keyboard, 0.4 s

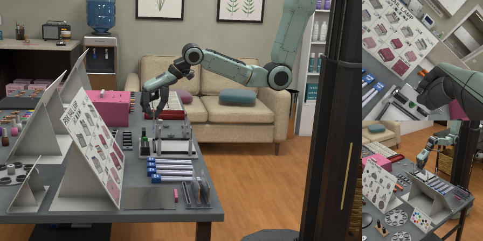R -87 418 1563, -6 99 8, -99 -5 -10, 0, tips 19 46 148, 31 66 150, 8 65 150, -13 51 67. Base. Camera 577, 1 27 96, 100 -4 0

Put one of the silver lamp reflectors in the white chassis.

> d5 f45 w34
